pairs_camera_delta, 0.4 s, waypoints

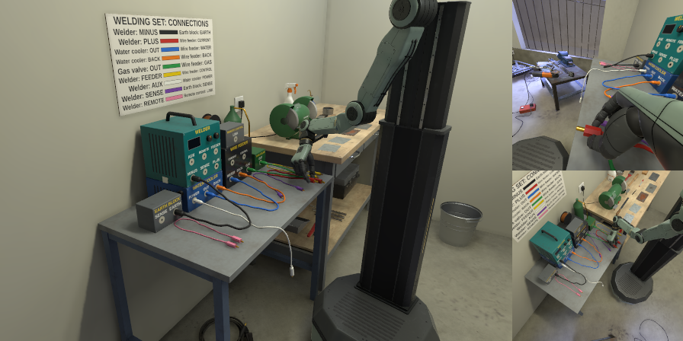R 249 37 1632, 30 95 3, -73 25 -64, 6, tips 20 38 148, 25 73 150, 8 53 79, -13 50 71. Base. Camera 1480, 0 -93 -37

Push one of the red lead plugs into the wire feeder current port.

position x=+0 y=-8 z=-4 rotation rx=-0.3 ry=+0.0 rz=-0.1 grip=-6 thumb thumb_x=+5 thumb_y=+35 thumb_z=-15 index index_x=+3 index_y=-33 index_z=-16 middle middle_x=+0 middle_y=+1 middle_z=-3 ring ring_x=+0 ring_y=+2 ring_z=-3 | base forward=+0 left=+0 turn_left=+0.0
